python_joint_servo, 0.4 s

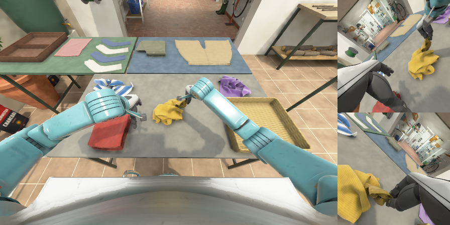R joints 40 18 -46 94 12 -80 44, 538 -111 924, 0 0 -100, 100 2 0, 0, tips 15 36 125, 22 49 125, 4 50 126. L joints 44 38 -56 138 24 -105 68, 385 141 1017, 0 0 -100, -100 0 0, 96, tips 15 12 123, 21 -106 124, 4 -106 125. Torso joints 388. Base. Head 0 56. Camera 114 0 1432, 56 0 -83, 0 -100 0
right.servo_j([0.697, 0.316, -0.796, 1.640, 0.213, -1.393, 0.772])
right.gripper.move(0.000)
right.move_thumb(0.015, 0.036, 0.125)
right.move_index(0.022, 0.049, 0.125)
right.move_middle(0.004, 0.050, 0.126)
left.servo_j([0.774, 0.664, -0.984, 2.413, 0.415, -1.841, 1.195])
left.gripper.move(0.096)
left.move_thumb(0.015, 0.012, 0.123)
left.move_index(0.021, -0.106, 0.124)
left.move_middle(0.004, -0.106, 0.125)
torso.move(0.388)
base.move(0.000, 0.000, 0.000)
head.move(0.001, 0.979)

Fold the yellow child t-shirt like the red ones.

right.servo_j([0.718, 0.327, -0.806, 1.655, 0.234, -1.415, 0.780])
right.move_thumb(0.020, 0.077, 0.104)
right.move_index(0.017, 0.022, 0.110)
right.move_middle(0.005, 0.036, 0.118)
left.servo_j([0.775, 0.663, -0.983, 2.414, 0.416, -1.843, 1.195])
head.move(0.003, 0.977)
